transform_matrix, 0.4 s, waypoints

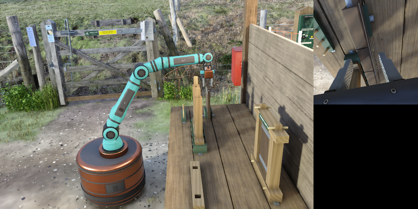R 776 469 280, 10 -22 -97, 90 44 -1, 52. Base. Camera 1536 -1553 1011, -49 78 -38, 86 50 -8
matrix: -0.429 0.898 0.102 0.776 0.871 0.441 -0.219 0.469 -0.241 -0.005 -0.971 0.280; gripper: 0.052
base: 0.000 0.000 0.000

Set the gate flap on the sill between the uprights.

matrix: -0.428 0.898 0.103 0.775 0.871 0.440 -0.218 0.468 -0.241 -0.004 -0.970 0.266
base: -0.001 0.000 0.000
